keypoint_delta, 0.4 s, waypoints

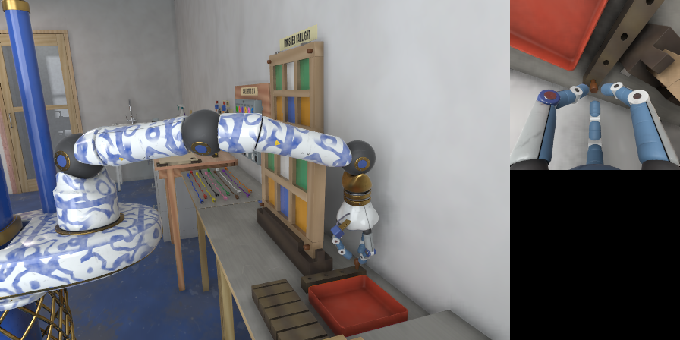R 230 396 776, 8 98 19, -30 -16 94, 23, tips 0 -19 146, 17 9 147, -17 10 147. Base. Camera 1263, -1 22 97, 100 4 0

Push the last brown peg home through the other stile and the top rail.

R501513500501501496498500504i500501500m500501500 B500500500
